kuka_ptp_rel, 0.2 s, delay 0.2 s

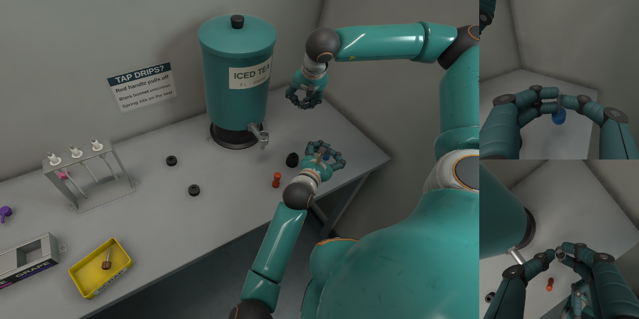R joints 97 94 -72 116 -95 91 9, 462 -397 234, 20 -28 -94, -81 -59 0, 7, tips 0 -13 146, 12 12 146, -12 11 146. L joints 50 -11 -54 83 -142 28 -106, 329 -382 139, 14 -98 -16, -99 -14 -1, 1, tips 0 10 128, 12 -8 130, -12 -8 129. Torso joints 450. Base. Camera 174 204 756, 41 -47 -78, -74 -67 1

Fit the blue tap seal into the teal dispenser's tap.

R: PTP_REL {A1 -0.05, A2 -0.04, A3 -0.03, A4 -0.02, A5 -0.03, A6 -0.03, A7 0.01}
R: GRIP(0.0)
L: PTP_REL {A1 3.93, A2 2.67, A3 3.92, A4 0.10, A5 3.54, A6 1.73, A7 0.03}
L: GRIP(0.3)
